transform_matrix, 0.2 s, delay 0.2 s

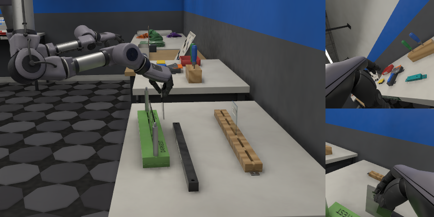R 464 -334 154, 31 32 -90, 90 -39 17, 0, tips 15 38 123, 21 52 125, 5 51 124, -11 48 122, -29 49 109. L 599 334 227, 55 25 -80, -80 -11 -59, 96, tips 15 12 123, 26 -105 124, 5 -106 125, -16 -106 122, -40 -102 103. Base. Camera -255 -1471 472, 51 81 -28, 84 -54 -2
right matrix: 0.296 0.904 0.310 0.464 0.863 -0.392 0.318 -0.334 0.409 0.173 -0.896 0.154; gripper: 0.000; thumb: 0.015 0.038 0.123; index: 0.021 0.052 0.125; middle: 0.005 0.051 0.124; ring: -0.011 0.048 0.122; little: -0.029 0.049 0.109
left matrix: 0.234 -0.803 0.548 0.599 -0.961 -0.107 0.253 0.334 -0.144 -0.586 -0.797 0.227; gripper: 0.096; thumb: 0.015 0.012 0.123; index: 0.026 -0.105 0.124; middle: 0.005 -0.106 0.125; ring: -0.016 -0.106 0.122; little: -0.040 -0.102 0.103
base: 0.000 0.000 0.000

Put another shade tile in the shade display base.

right matrix: 0.289 0.909 0.299 0.453 0.864 -0.382 0.328 -0.329 0.412 0.163 -0.896 0.151; thumb: 0.019 0.066 0.110; index: 0.020 0.037 0.118; middle: 0.005 0.046 0.121; ring: -0.010 0.043 0.119
left matrix: 0.234 -0.803 0.548 0.600 -0.961 -0.107 0.254 0.334 -0.145 -0.587 -0.797 0.227
